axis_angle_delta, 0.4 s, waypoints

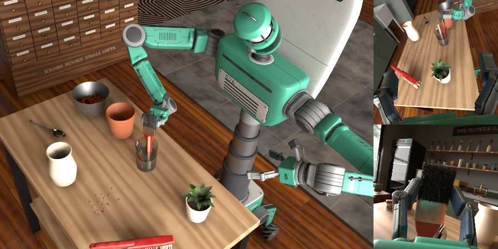R 482 -101 1077, 73 55 40, 60 -80 0, 49. L 401 375 1243, 26 -87 -41, -97 -24 -10, 116. Base. Camera 1112 842 2132, -48 -55 -68, -80 59 8

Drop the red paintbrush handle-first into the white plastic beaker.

right position: 0.2 0.1 -3.2; rotation: -0.73 0.60 -0.34 0.1; gripper: 4.0
left position: 0.0 0.0 0.0; rotation: -0.45 0.87 -0.22 0.1
base: 0.0 0.0 0.0
